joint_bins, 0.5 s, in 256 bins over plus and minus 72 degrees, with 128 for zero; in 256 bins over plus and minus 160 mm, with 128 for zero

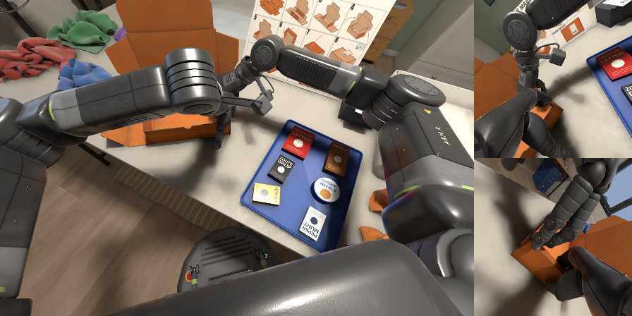R joints 87 38 -80 89 96 -55 -48, 569 -87 812, 24 0 -97, 3 100 1, 6, tips 14 36 124, 21 57 125, 4 57 125, -12 59 121, -28 56 109. L joints 90 14 -76 114 55 -92 65, 429 -63 876, -7 4 -100, -88 46 8, 96, tips 15 12 123, 21 -106 124, 4 -105 126, -12 -107 122, -28 -105 102. Torso joints 182. Base. Camera 142 -17 1245, 46 -14 -88, -22 -97 4

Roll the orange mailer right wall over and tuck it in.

128 128 128 128 128 128 128 0 128 128 128 128 128 128 128 128 128 128 128 128 128 128 128 128 128 128 128 128 128 128 255 128 128 128 128 128 128 128 126 127 128 128 128 128 128 128 128 128 128 128
